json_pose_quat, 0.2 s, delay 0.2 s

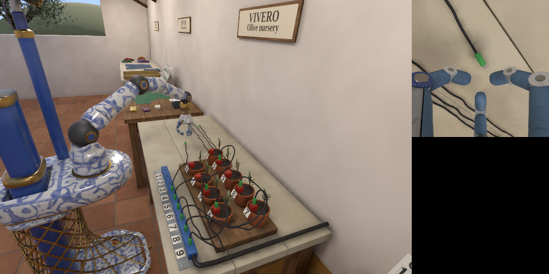R 610 249 62, 0 -1 -100, -21 98 -1, 30, tips 0 -23 133, 20 11 133, -19 12 133. Base. Camera 143 -928 680, 41 79 -45, 89 -45 3
{"arm": {"position": [0.610, 0.249, 0.062], "rotation": [0.003, 0.108, -0.994, 0.006], "gripper": 0.030, "thumb": [0.000, -0.023, 0.133], "index": [0.020, 0.011, 0.133], "middle": [-0.019, 0.012, 0.133]}, "base": [0.000, 0.000, 0.000]}

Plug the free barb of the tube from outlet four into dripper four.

{"arm": {"position": [0.604, 0.228, 0.023], "thumb": [0.000, -0.024, 0.132], "index": [0.020, 0.012, 0.133], "middle": [-0.019, 0.011, 0.132]}}
